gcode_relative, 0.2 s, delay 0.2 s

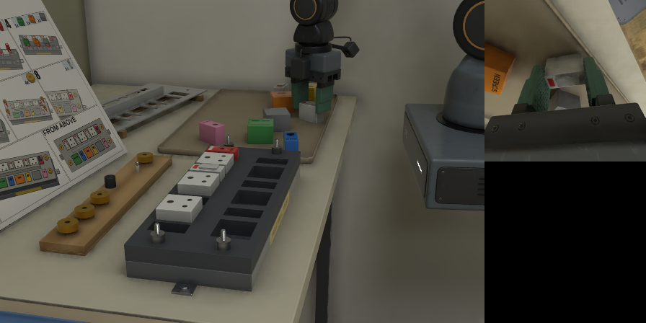R 351 -146 39, 0 1 -100, -80 60 1, 44. Base. Camera 345 1098 381, 11 -93 -35, -99 -11 -1

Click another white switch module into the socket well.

G91 G1 X0.3 Y0.8 Z17.6 A0.0 B0.0 C0.0 S33.7
